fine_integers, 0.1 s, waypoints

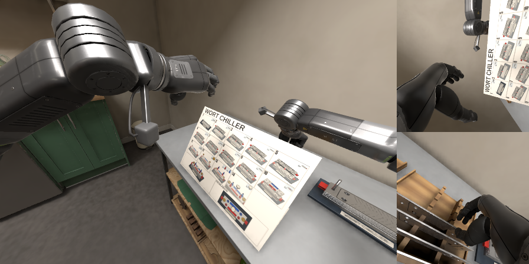R 656 -357 113, -1 0 -100, 56 -83 -1, 15, tips 15 32 124, 24 62 125, 6 62 125, -10 41 66, -21 39 59. L 559 19 371, 82 3 -57, -19 95 -23, 84, tips 15 3 125, 21 -96 126, 4 -97 126, -12 -97 122, -27 -97 106. Base. Head 1 18. Camera 209 0 477, 85 1 -53, 1 -100 0
65637,-35678,11251,-29988,-9237,130,1478,1538,3182,12378,2367,6168,12512,583,6152,12493,-1028,4059,6625,-2120,3940,5916,55912,1900,37142,-3464,21574,-1439,8380,1508,261,12471,2056,-9575,12584,427,-9664,12557,-1232,-9669,12192,-2731,-9674,10623,0,0,0,107,3195

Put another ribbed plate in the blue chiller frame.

65456,-35649,9879,-30034,-9142,-36,1509,1449,3080,12439,2393,6198,12566,587,6195,12473,-1031,4059,6640,-2155,3941,5845,55885,1909,37162,-3506,21598,-1455,8386,1519,306,12472,2052,-9590,12581,431,-9679,12557,-1228,-9684,12190,-2736,-9734,10594,-13,3,2,113,3196
